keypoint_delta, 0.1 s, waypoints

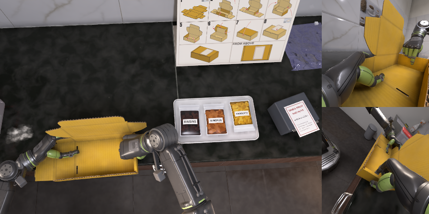R -82 955 156, 4 100 1, -100 4 -7, 2, tips 16 33 124, 17 55 123, 7 46 60, -10 43 56, -22 42 51. L -292 977 200, 87 48 9, -21 54 -82, 35, tips 28 -26 123, 21 -78 125, 4 -73 125, -12 -69 122, -27 -74 109. Base. Camera 1842, 1 94 33, 100 -1 0

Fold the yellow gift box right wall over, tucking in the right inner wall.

R501472506502501499492501498t500495500i500504500m500499499r500500500l500500500 L501507499495507495499501506t487508501i501503500m500500500r500500500l500500500 B500500500
